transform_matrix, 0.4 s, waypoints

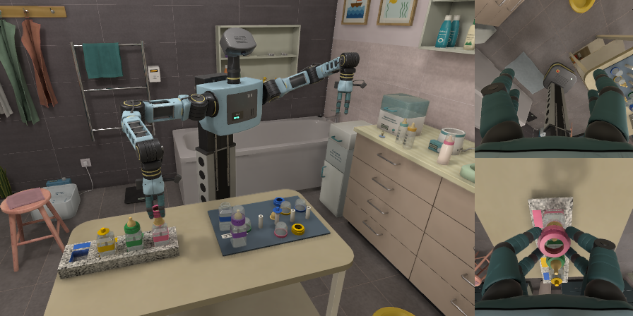R 335 -592 171, -1 0 -100, 89 -47 0, 33, tips 19 -25 131, 19 25 131, -19 24 131, -19 -23 131. L 428 364 369, 0 0 -100, 52 -86 0, 112, tips 19 66 131, 19 -66 131, -19 -66 131, -19 66 131. Base. Camera 1149 -941 757, -68 60 -42, 66 75 0
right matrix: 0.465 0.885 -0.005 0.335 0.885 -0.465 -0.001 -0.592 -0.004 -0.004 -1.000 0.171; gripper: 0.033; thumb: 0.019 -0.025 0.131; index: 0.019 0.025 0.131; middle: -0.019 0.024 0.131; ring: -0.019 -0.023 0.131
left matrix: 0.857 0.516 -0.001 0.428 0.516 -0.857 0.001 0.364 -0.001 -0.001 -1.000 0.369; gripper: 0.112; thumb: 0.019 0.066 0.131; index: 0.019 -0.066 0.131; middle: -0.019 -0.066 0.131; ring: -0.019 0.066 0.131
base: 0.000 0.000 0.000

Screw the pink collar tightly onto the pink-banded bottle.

right matrix: 0.458 0.889 -0.005 0.335 0.889 -0.458 -0.001 -0.592 -0.003 -0.004 -1.000 0.134; gripper: 0.019; thumb: 0.018 -0.017 0.129; index: 0.019 0.010 0.126; middle: -0.019 0.009 0.126; ring: -0.019 -0.010 0.127
left matrix: 0.857 0.516 -0.001 0.428 0.516 -0.857 0.000 0.363 -0.001 -0.001 -1.000 0.369
